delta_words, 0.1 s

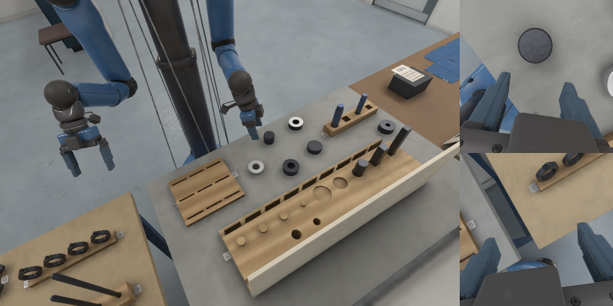R -474 555 404, 7 87 -49, -99 0 -15, 94. L 28 691 637, 21 98 -5, -23 0 -97, 61. Base. Camera 760, -9 79 61, 99 11 0

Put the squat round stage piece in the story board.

L right 24 up 2 near 2 tipnear 1 ccw 5 tipright 5 B500500500
